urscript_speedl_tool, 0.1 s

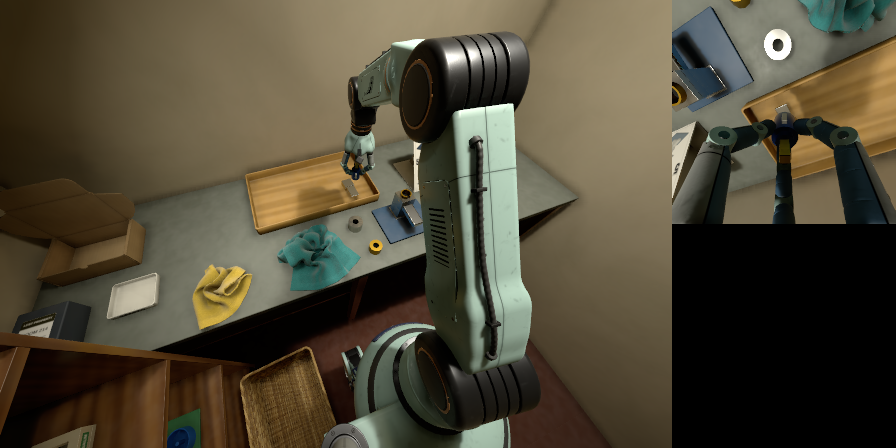R 70 529 580, -1 100 1, -83 -1 56, 23, tips 0 -19 146, 18 10 146, -17 10 146. Base. Head -18 56. Camera 1544, 0 83 56, 100 0 0

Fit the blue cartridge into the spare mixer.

speedl(in_tool([-0.070, -0.233, 0.003, 0.01, 0.02, -0.61]), a=5)
rq_move(240)
set_thumb([0.000, 0.000, 0.000])
set_index([0.000, 0.000, 0.000])
set_middle([0.000, 0.000, 0.000])
set_base([0.000, 0.000, 0.00])
set_head([0.00, 0.00])
